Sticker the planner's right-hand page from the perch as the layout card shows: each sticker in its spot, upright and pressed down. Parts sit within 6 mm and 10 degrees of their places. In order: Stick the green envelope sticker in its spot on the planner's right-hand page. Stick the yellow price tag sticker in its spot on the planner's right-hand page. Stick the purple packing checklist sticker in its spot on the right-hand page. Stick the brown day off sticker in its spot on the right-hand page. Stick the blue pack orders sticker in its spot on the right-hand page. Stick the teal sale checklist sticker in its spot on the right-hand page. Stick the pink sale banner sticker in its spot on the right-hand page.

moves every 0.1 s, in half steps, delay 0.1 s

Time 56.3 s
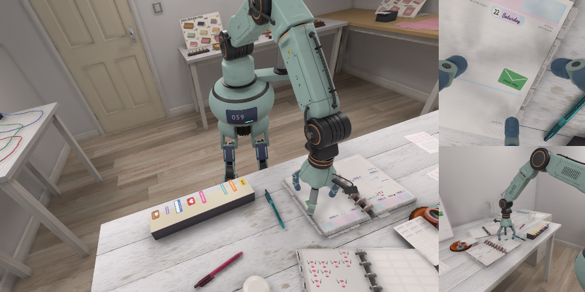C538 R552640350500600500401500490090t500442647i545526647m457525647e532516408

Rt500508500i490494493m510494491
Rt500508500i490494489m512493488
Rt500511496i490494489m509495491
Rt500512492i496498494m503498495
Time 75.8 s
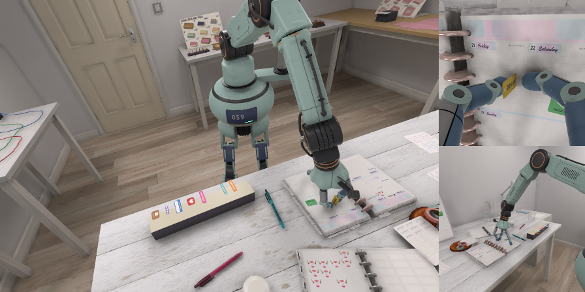C538 R567643349526596495406526523081t500488647i518510647m402556627e531517407

R500502500498502508500
R500502500498502508500i500501500
R502502500498500508500
R502502500498500508500i501502501
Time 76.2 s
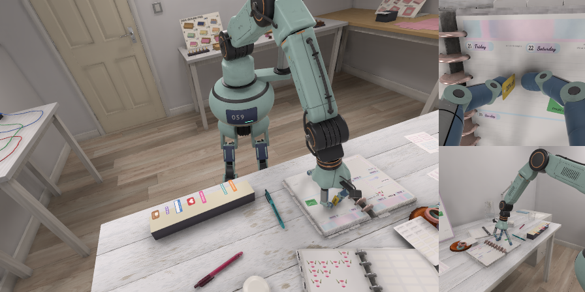C538 R567643349521598494405522524081t500488647i518510646m402556627e533517408

R500502500498502508500i502503501
R500502500496502507500
R500502500496500507500i503504502
R500502502499500506500
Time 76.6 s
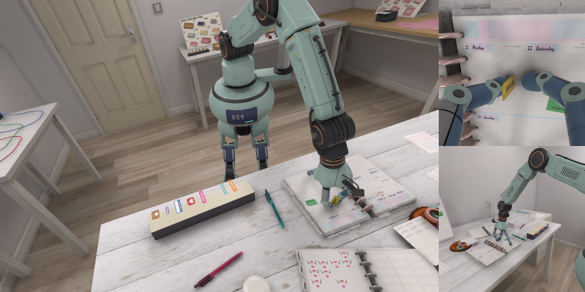C538 R567643349515598492404517524081t500488647i518511646m402556627e535517409

R500502500499502506500i504503502
R500504500496502507500
R502504500496500507500i503502501
R502504500497500505500i503501501
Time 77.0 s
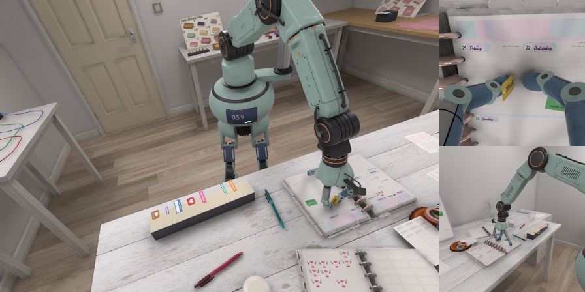C538 R567643349510599489404513524081t500488647i518511647m402556627e537517409

R500504500497502505500
Ri502499500
hold
Ri501499500
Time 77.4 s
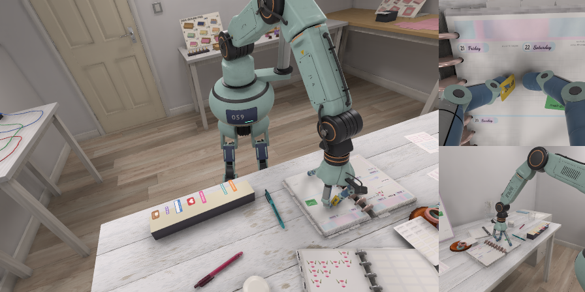C538 R567643349507599488404510525081t500488647i519511646m402556627e538517410

Ri501499501
R502498500i500500501
R508484502503498497500
R514470503507498495500
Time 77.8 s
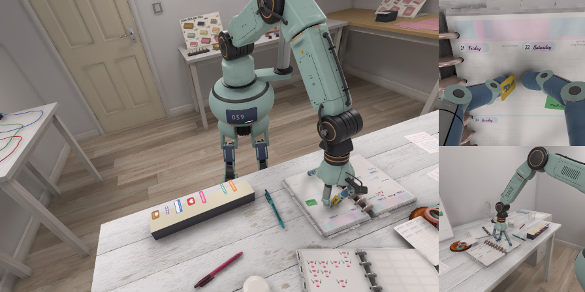C538 R567643349507599488404510525081t500488647i519510647m402556627e538517410

R514470503512500503500i499500500
R516478501514500511500
R514486501513500513500
R510490502510500510500
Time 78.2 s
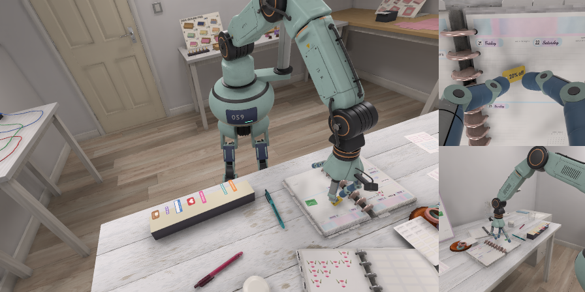C538 R570637350504600496403505525081t500488647i518510647m402556627e539516411

R506494501507500508500
R502496500
hold
hold
